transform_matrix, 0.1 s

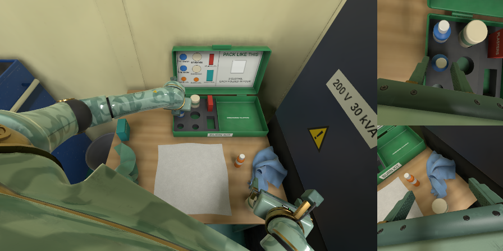R 336 -121 158, 74 -1 -67, -1 -100 0, 110. L 535 314 77, 45 17 -88, 35 -94 0, 45. Base. Head 29 54. Camera 105 35 663, 51 28 -81, 48 -88 0
right matrix: 0.670 -0.012 0.742 0.336 -0.010 -1.000 -0.007 -0.121 0.742 -0.002 -0.670 0.158; gripper: 0.110
left matrix: 0.823 0.352 0.446 0.535 0.309 -0.936 0.168 0.314 0.477 -0.001 -0.879 0.077; gripper: 0.045
base: 0.000 0.000 0.000
head: 0.501 0.949

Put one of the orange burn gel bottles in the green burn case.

left matrix: 0.823 0.352 0.446 0.527 0.310 -0.936 0.167 0.313 0.476 0.000 -0.879 0.097
head: 0.498 0.949
